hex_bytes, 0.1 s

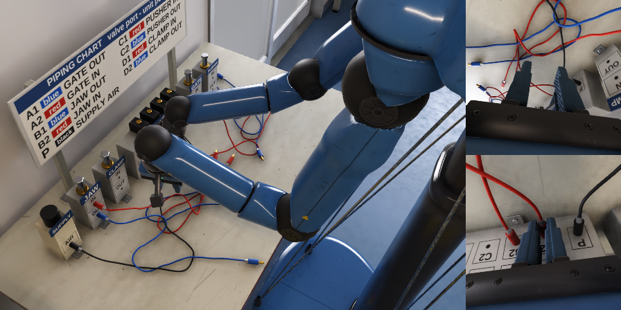R -164 980 839, -30 94 16, -49 0 -87, 12. L -118 886 668, 6 96 28, -98 0 20, 34. Base. Camera 1030, 3 76 65, 100 -4 0

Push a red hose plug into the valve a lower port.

7C680280B800800800ECD800800800800800800A2E7FC800801
